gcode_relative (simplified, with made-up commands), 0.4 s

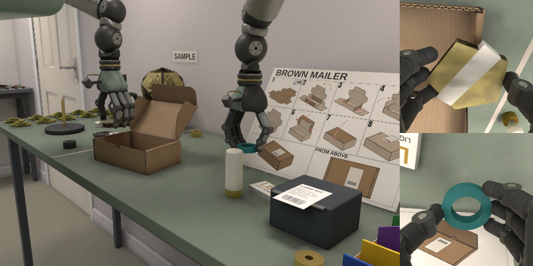R 454 -332 88, 0 1 -100, 7 100 1, 46, tips 0 -32 145, 23 25 146, 0 31 147, -23 26 146. L 384 79 114, 0 0 -100, 7 100 0, 76, tips 0 47 145, 23 -37 147, 0 -47 146, -23 -39 147. Base. Camera -326 -729 322, 80 56 -23, 57 -82 0

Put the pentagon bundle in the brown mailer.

T1 G91 G1 X-33.0 Y40.8 Z15.6 A-0.3 B0.0 C0.2 S30.7
T2 G91 G1 X0.4 Y-80.0 Z-10.9 A-0.1 B-0.1 C0.8 S61.6
